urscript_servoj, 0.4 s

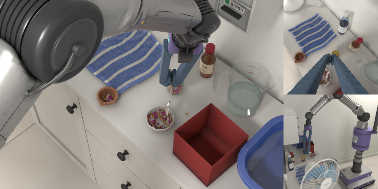R joints -1 55 77 26 39 -61, 959 135 113, 21 28 -94, 69 -72 -7, 0. Torso joints 237. Camera 293 -381 1191, 42 40 -81, 68 -74 -1
servoj([-0.0217, 0.9520, 1.3384, 0.4608, 0.6811, -1.0602])
rq_move(255)
set_torso([0.237])

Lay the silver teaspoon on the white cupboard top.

servoj([-0.0714, 0.9331, 1.3611, 0.3299, 0.6389, -0.9305])
